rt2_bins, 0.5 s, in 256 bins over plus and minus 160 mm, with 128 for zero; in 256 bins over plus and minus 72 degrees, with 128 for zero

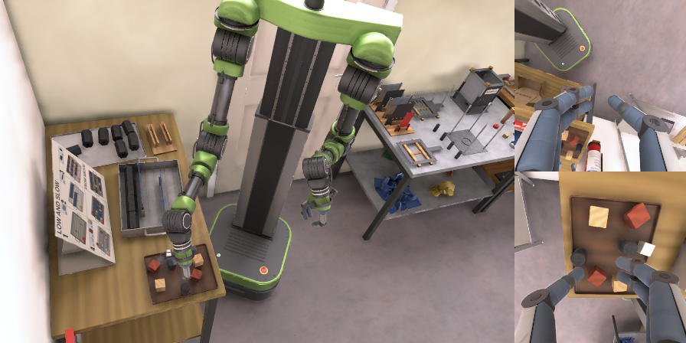R 619 -174 115, -3 -6 -100, -72 -69 6, 46, tips 0 -32 146, 12 31 146, -12 31 147. L 340 222 262, 0 0 -100, 64 77 0, 21, tips 0 20 146, 12 -18 146, -12 -19 147. Base. Camera 1253 71 1484, -65 -6 -76, -27 95 16

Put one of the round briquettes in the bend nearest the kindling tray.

0 134 138 115 130 127 122 163 128 128 128 128 128 128 128 128 128 128 128 128 128 128 128 213 128 128 128 128 128 128 128 128 128 128 128 128
